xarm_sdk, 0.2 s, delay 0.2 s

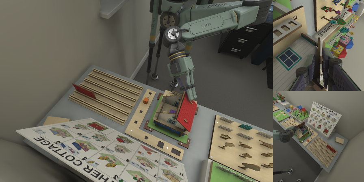R 659 219 161, 62 60 -51, 0 64 76, 13. Base. Camera 1004 153 621, -50 -24 -83, -43 90 -1
arm.set_servo_cartesian([659.5, 218.6, 161.3, 123.6, 23.4, 149.0])
arm.set_gripper_position(92)
base.move(0.0, 0.0, 0.0)

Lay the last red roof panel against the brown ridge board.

arm.set_servo_cartesian([630.4, 218.2, 160.6, 126.2, 24.1, 152.4])
base.move(-0.1, 0.0, 0.0)
